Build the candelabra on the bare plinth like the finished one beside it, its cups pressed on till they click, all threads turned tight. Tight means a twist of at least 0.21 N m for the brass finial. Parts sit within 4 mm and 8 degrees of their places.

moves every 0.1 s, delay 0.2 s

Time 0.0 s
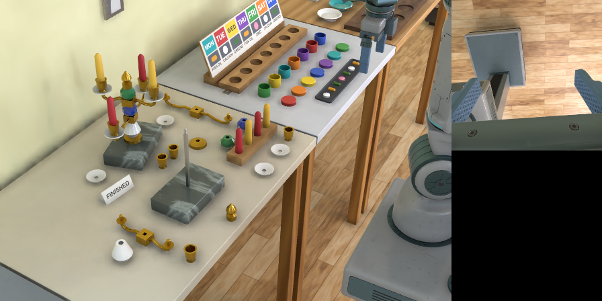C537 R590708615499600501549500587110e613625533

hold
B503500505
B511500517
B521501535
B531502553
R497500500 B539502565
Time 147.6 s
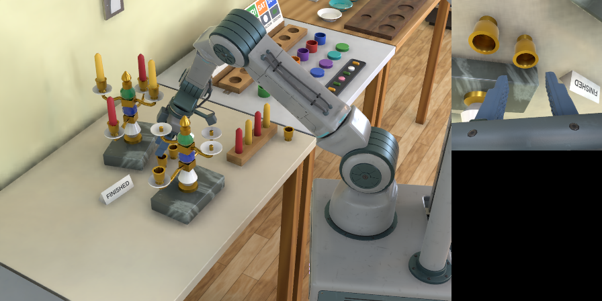C537 R452777613453588497506500400043e505663558

R500522499
R500516500
R501508501
hold
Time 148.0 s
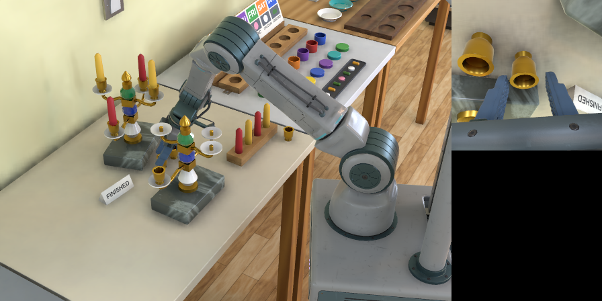C537 R452785613454589497506500400043e502668560

hold
R500499500500500501474
hold
R500500500500500500500
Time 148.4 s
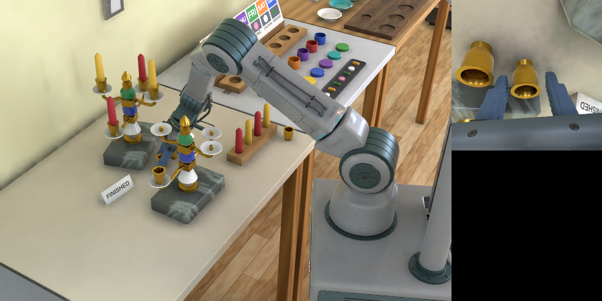C537 R452787613453588497506500400041e502669561

hold
hold
hold
R500492500
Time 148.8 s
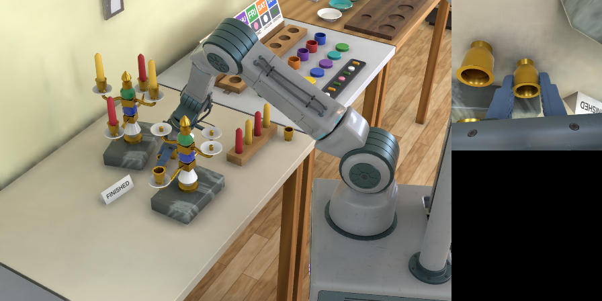C537 R452787613453588497506500400028e502669561

R501481499500499500500
R508466498500494500500
R517457496500488500500
R524451494500483500500
R527450492500481500500
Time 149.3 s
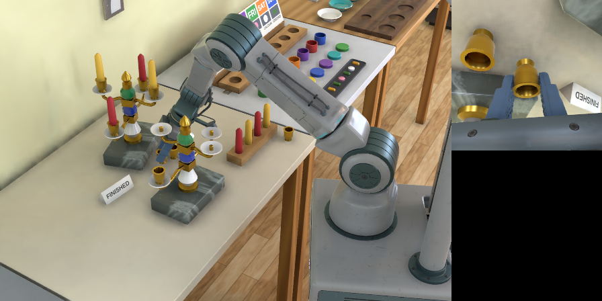C537 R455775612453588494514500401028e507661558

R527449489500480500500e526471490
R525448487499480500500
R521448483499480499500
R516448480500480499500
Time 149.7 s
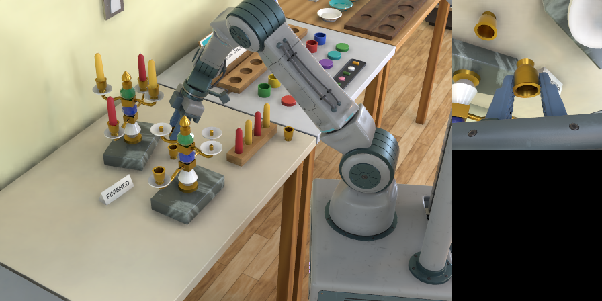C537 R465754608456588482540501408028e519648555

R505450474500479499500
R493454469499479500500
R478466468499481500500
R469479471500483500500
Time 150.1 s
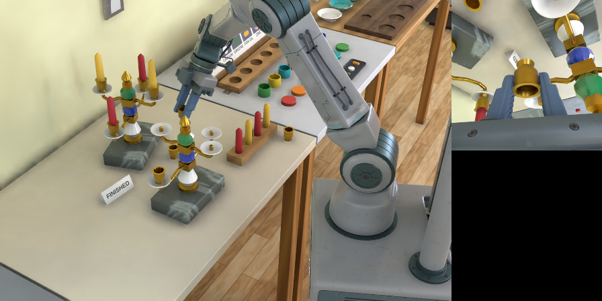C537 R468734598464588470564500423028e528640549

R470492478500488500500
R478499486500494500500
R489501494
hold
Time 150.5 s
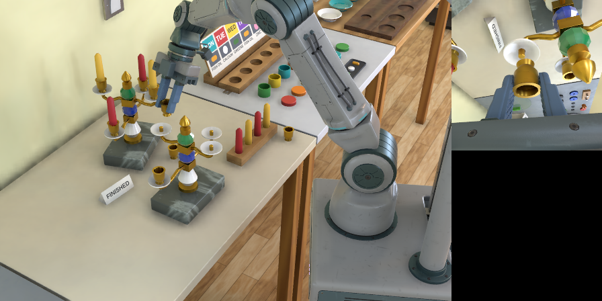C537 R458728589470588464576500435028e525641546

hold
hold
hold
R501507500500499500500
R501514500
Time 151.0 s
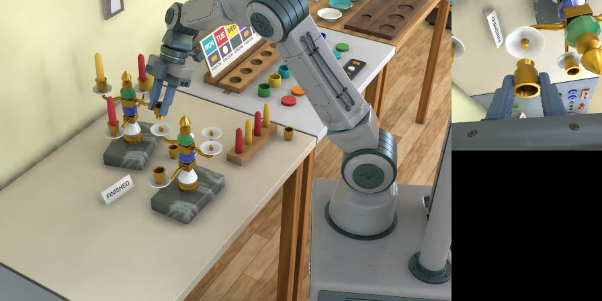C537 R456728588470588464577500436028e525641546

R500518500
R500517500
R500515500
R501514500
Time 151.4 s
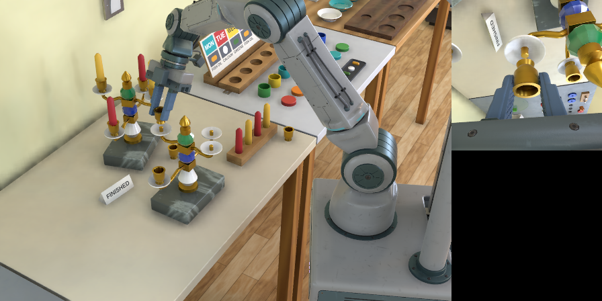C537 R456734588470588464577500437028e523643547

R500512499
R499511499
R499511498
R498514498
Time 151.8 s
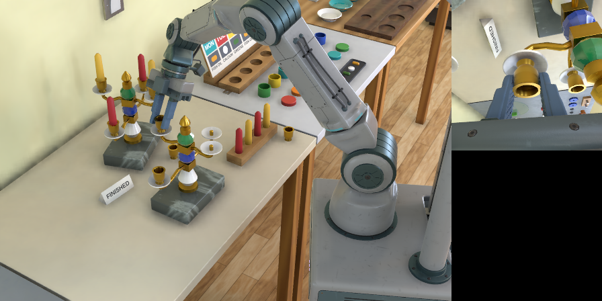C537 R456739588470588464577501436028e521644548

R498514498
hold
hold
R499510498
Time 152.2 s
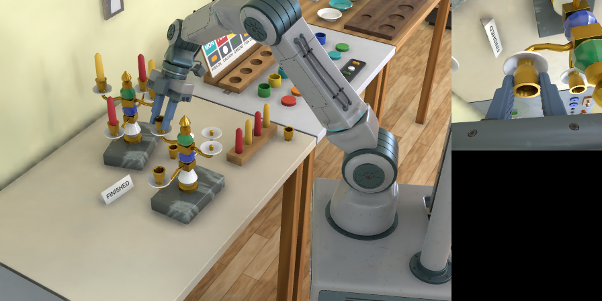C537 R456739588469588464577501436028e521645548

R500506499
R500502500
R501498500
hold
R501497500
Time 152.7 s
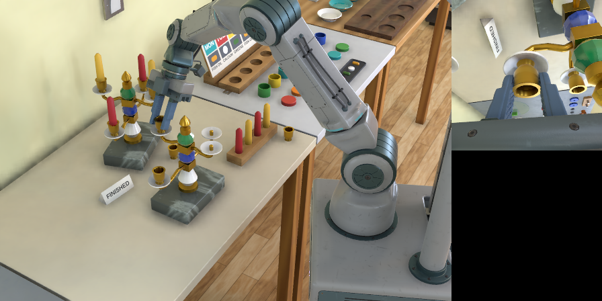C537 R456739588469588464577501436028e521644548

hold
hold
R501497500500500499518
hold
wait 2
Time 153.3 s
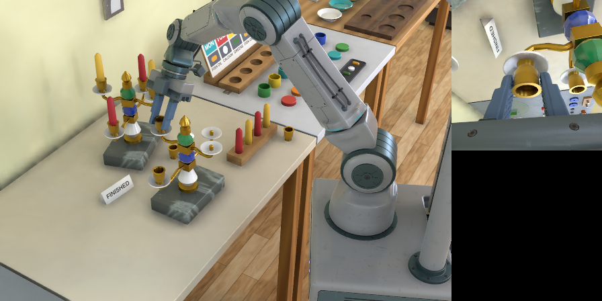C537 R456738588470588464577501436046e522644548

hold
hold
R504497505
R508493510
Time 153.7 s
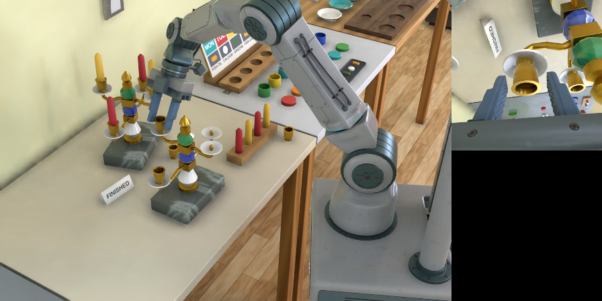C537 R456738588470588464577500436046e521644548

R512489515
R514489518
R515501523499503501500e500503510
R513516526497506502506
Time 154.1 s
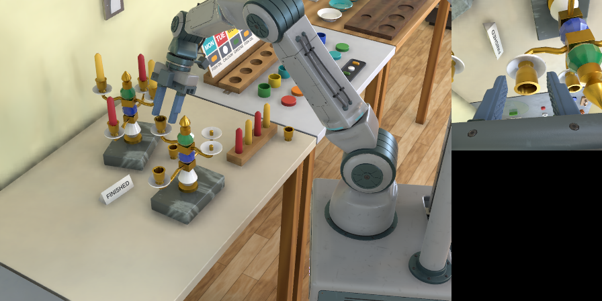C537 R461734595470588464577501436046e524643550

R511531529496508504500
R509538532495509505500
R509539536495510505500
R507536539496511505500
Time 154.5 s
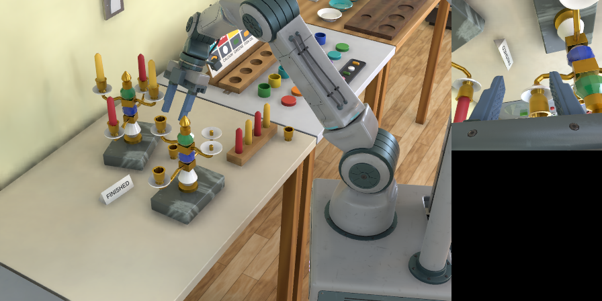C537 R465745605462585463570500429052e520649559

R501536538496511505500
R494539533496510505500
R485542522496510506500
R481541511497509505500
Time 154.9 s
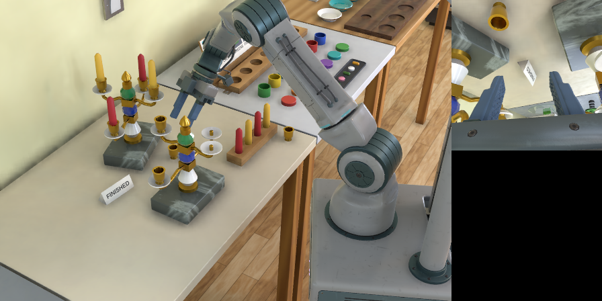C537 R466760621451580464559500419052e516661574

R484532503499507504500e488523510
R489522500500504502500e490516504
R494511499e495508502
hold
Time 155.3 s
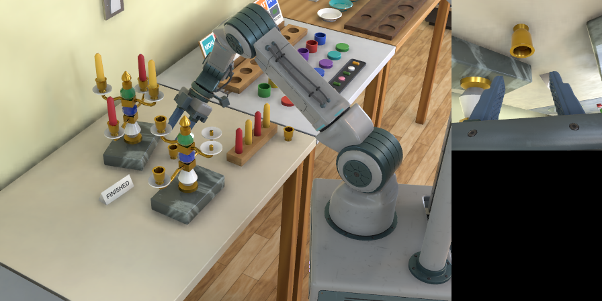C537 R460774624444576467551500414052e512670580

hold
R501499500500500500500
R500502500
R500511500
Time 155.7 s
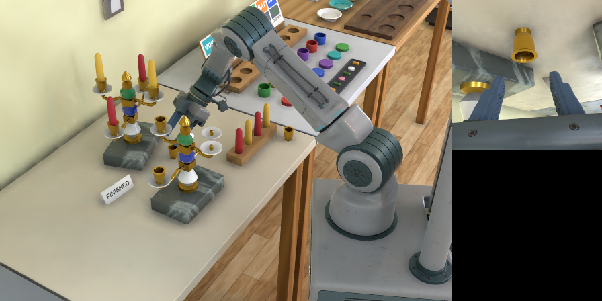C537 R459775623443576467551500414052e512671580

R500521499
R500524499
R500522499
R500515500
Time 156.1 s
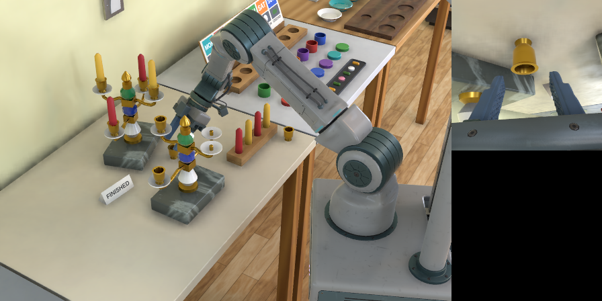C537 R459783623443576467551500414052e511675582

R500509500
R500503500
hold
hold
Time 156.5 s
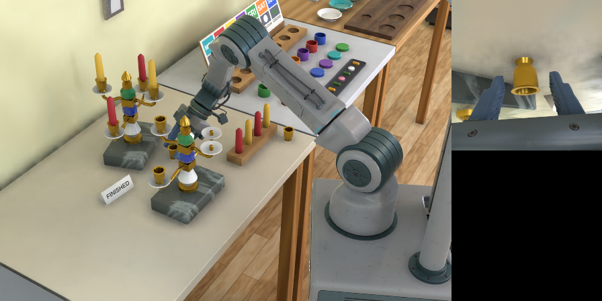C537 R459786623443576467551500414052e510678584

R500500500500500500465
hold
hold
hold
